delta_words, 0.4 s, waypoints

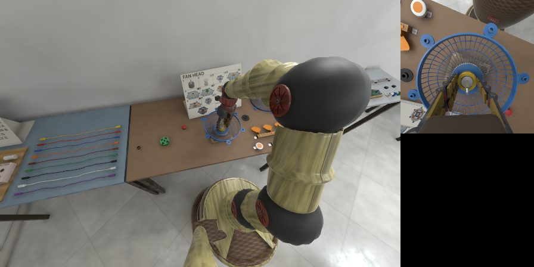R 137 683 467, -1 100 0, -82 -1 -58, 50. Base. Camera 789, 0 86 52, 100 0 0

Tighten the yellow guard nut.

R right 0 tipaway 0 open 12 B500501500
